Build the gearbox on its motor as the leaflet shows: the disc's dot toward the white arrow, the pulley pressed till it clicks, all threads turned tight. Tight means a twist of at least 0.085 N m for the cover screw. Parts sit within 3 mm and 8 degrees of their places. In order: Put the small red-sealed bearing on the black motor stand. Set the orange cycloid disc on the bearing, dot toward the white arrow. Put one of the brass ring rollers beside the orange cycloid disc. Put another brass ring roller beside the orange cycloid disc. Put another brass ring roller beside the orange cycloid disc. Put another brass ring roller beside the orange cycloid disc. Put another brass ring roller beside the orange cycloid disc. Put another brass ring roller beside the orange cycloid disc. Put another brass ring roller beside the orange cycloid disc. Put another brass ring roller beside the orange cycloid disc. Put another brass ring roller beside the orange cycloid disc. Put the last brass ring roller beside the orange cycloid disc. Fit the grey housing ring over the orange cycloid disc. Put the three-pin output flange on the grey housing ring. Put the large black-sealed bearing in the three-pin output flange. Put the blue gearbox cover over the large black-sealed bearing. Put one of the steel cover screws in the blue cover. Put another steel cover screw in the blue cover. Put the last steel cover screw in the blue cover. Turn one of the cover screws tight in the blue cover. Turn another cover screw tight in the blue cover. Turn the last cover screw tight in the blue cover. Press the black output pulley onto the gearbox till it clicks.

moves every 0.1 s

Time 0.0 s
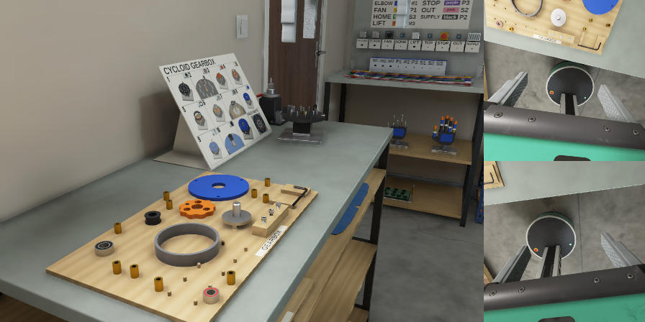C520 R598512517501600501540499592110e671472571 L527514438500600500540500591110e550472348

R501499499 L501499499
B502497497
B508488491
B515477482
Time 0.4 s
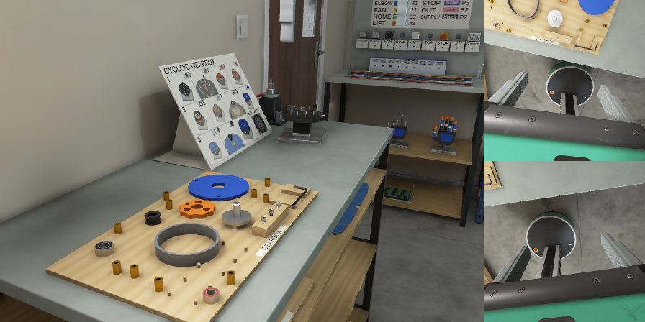C520 R599512521501600501542498591110e673472573 L526513443500600501542500591110e548472352

B522466473
B527457466
B531452462
B532449460
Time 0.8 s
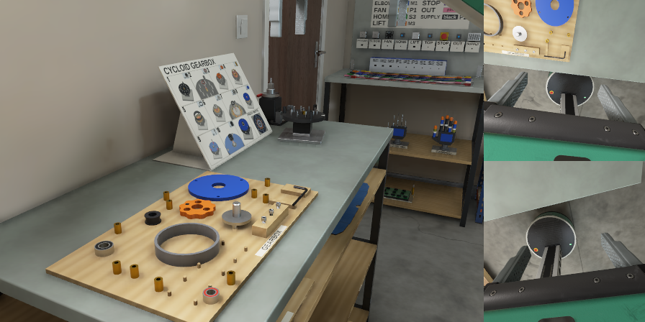C520 R607513553501600500551499586110e684473593 L526514483500600500552500586110e539472386

B532448459
B530451462
B527458466
B522466472
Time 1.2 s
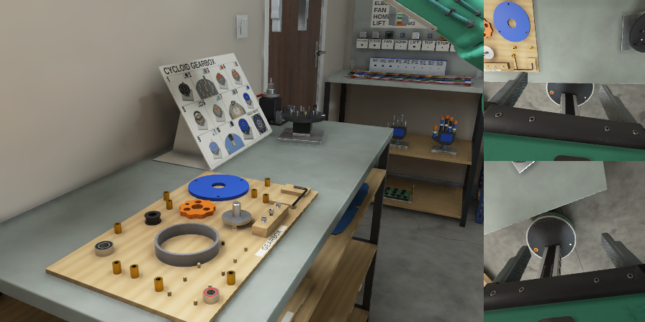C520 R619513583501600500560500580110e701472616 L532514523500600499561501580110e533472425

B516475480
B508487490
hold
hold
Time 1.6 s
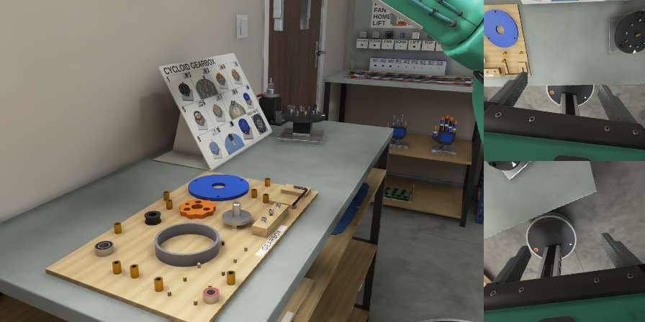C520 R623512589501600500562499578110e707472622 L534513531500600500563500578110e532472438

hold
hold
hold
hold
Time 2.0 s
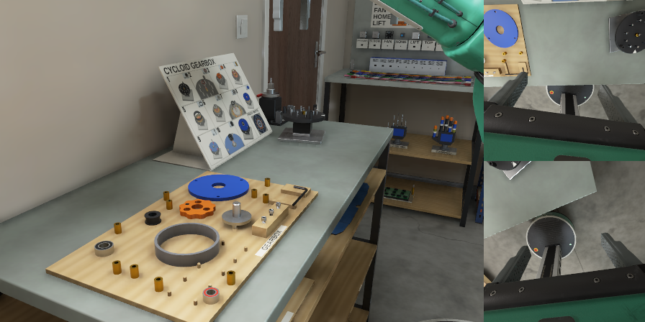C520 R623512590501600500562499578110e707472622 L533514532500600500563500578110e532472439

hold
hold
hold
R501499498 L500500498500500500460
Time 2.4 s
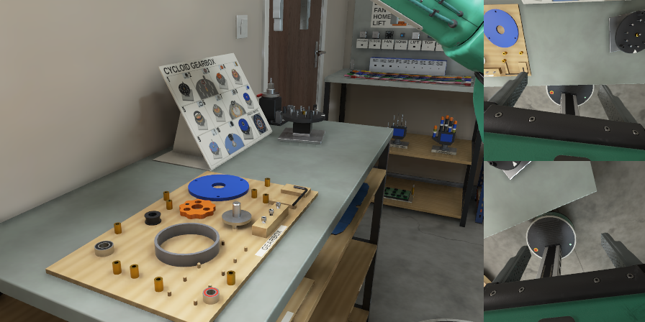C520 R623512589501600501562499578110e707472622 L533514531500600500563500578110e532472439

R501499495 L500502495500499500460
R502499487 L498504489500497500460
R504499473 L495509477500493500460
R505499460 L492514465500489500473
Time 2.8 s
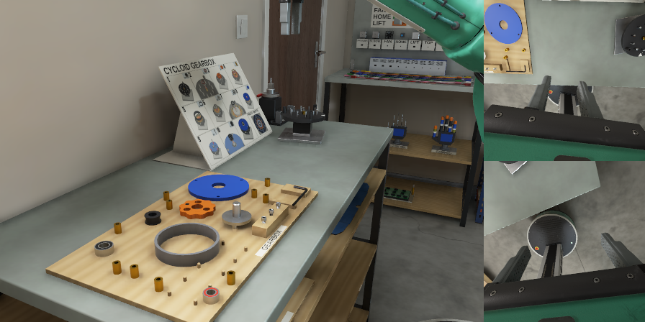C520 R624512582501600501562499578110e706471622 L532517525500600500557500582035e531473434

R506498450e488483491 L488519455500486500500e497513459
R506498447499500500500e486480488 L487521451500486500500e499515455
R506499453e486482489 L488521451500485500500e501518454
R506499463e487485490 L488521451500485500500e503521455
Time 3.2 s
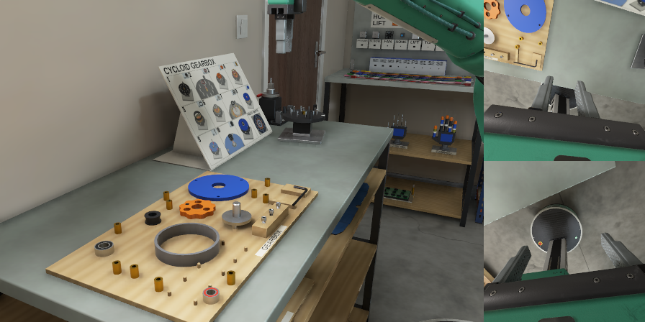C520 R626512561501600501562499578110e701463617 L526526504500600500537500593035e531480414

R504500476 L488522452500485500500e505522456
R503500486 L488522452499485500500e507523457
R502499494 L488521452499485500500e509525459
R502499498 L488521451500484500500e512528458
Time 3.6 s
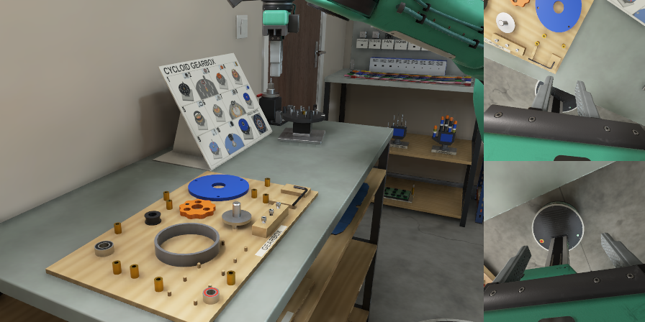C520 R627512556501600500563499578110e698459614 L520536483500600500515500599035e535491394

L488521451500484500500e515528459
L488521452499485500500
L488521452499485500500
L489522452499485500500
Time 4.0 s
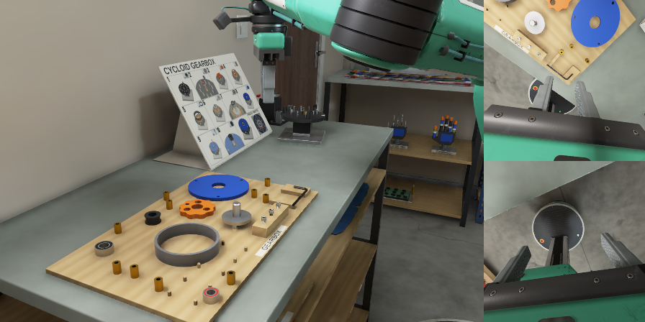C520 R627512556501600500563500578110e698459615 L514546462500600500491500600035e542504376

L489522453500485500500
R501499500500500501500 L488521452500485500500
L488521452499485500500
R502500501 L488521452499485500500
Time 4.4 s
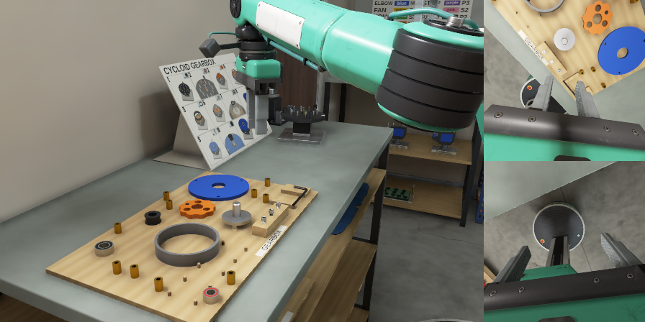C520 R626512556500600500563500578110e698460615 L508556441500600500469500595035e553518363

L488521453499485500500
L488521452499485501500e525526482
L488522451500485501500e525526484
L489521453500485500500e523523487
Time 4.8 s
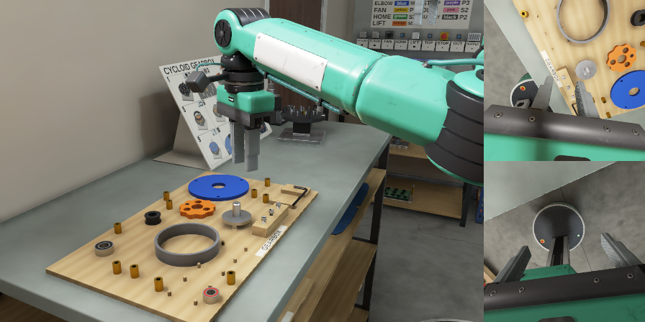C520 R627512556500600500563500578110e698460615 L502565420500600501448499585035e564530355

L489521452499484500500
L488521452499484501500
L489520455499485501500e517504491
L490516461499484500500e513502493
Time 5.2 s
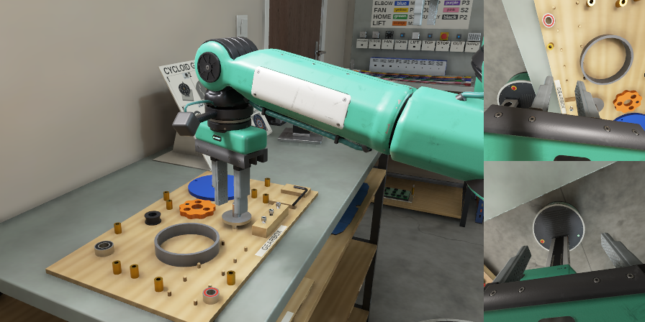C520 R627512556500600500563500578110e698460615 L497575400500600500429500571035e573536350

L494511472499483500500
L496507483500484501500
L496507484500489501500
L496510480500494500500
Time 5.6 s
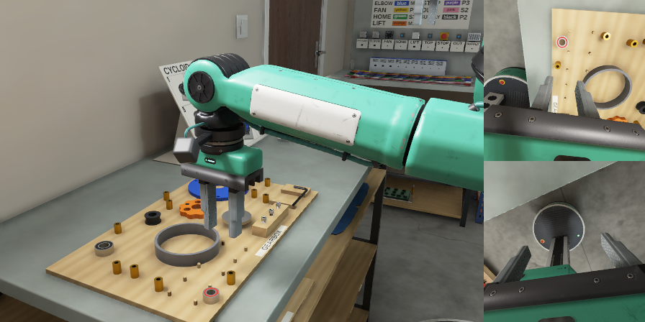C520 R627512556500600500563500578110e698460615 L494579391500600500417500555035e576537349

L495514476
L495517476e504504499
L496519479499500501500
L496520483
